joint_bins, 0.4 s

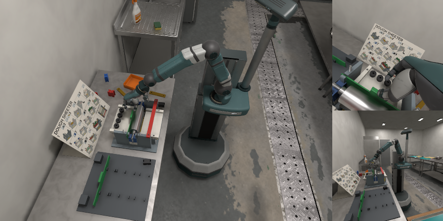R joints 69 19 103 18 26, 298 -551 240, 28 -1 -96, 0 -100 1, 16, tips 15 25 125, 15 69 125, 7 43 74. Torso joints 645. Base. Camera 1060 -249 1305, -59 -7 -80, -14 99 2

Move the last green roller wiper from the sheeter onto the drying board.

130 129 132 123 125 43 128 128 128 128 128 128 128 128 128 128 128 128 128
